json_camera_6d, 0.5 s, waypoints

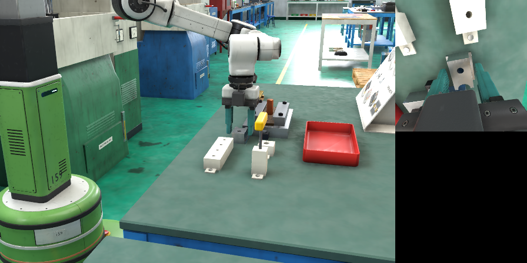R 118 -6 1194, 1 95 31, -96 -8 26, 49. Base. Camera 398, -1 -95 -31
{"arm": {"position": [0.118, -0.006, 1.194], "rotation": [-0.269, 0.299, -0.916, -0.963, -0.077, 0.258], "gripper": 0.049}, "base": [0.000, 0.000, 0.000]}

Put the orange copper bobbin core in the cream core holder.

{"arm": {"position": [0.134, -0.076, 1.193], "rotation": [-0.269, 0.306, -0.913, -0.963, -0.078, 0.258], "gripper": 0.034}, "base": [0.000, 0.000, 0.000]}
